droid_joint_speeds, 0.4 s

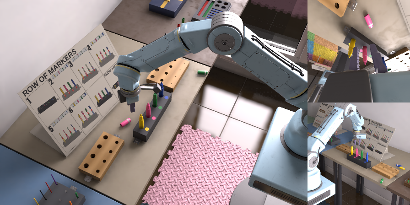R joints -8 52 14 77 -27 63 -43, 648 173 135, -4 4 -100, 74 -66 -6, 25. Torso joints 519. Base. Camera 219 863 1207, 27 -55 -79, -89 -45 0

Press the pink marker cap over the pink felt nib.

[0.07, 0.45, 0.13, -0.53, -0.22, 0.31, -0.84, 0.65, 0.000, 0.000, 0.000, 0.000]
